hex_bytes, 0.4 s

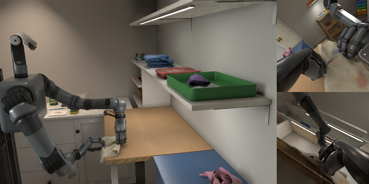R -243 626 1387, 86 32 39, 29 -95 12, 13, tips 17 30 124, 25 60 125, 6 59 125, -14 58 121. L -137 613 1398, 0 100 0, -14 0 99, 0, tips 18 -45 121, 25 -60 123, 6 -53 126, -13 -53 121. Base. Camera 1463, -1 22 98, 100 4 0

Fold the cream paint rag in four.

7F07E0813800800800FFF7F785A8017F97B58028007AB8048097A27F6800800800800800800FFF800800800800800800800800800800800800800800800
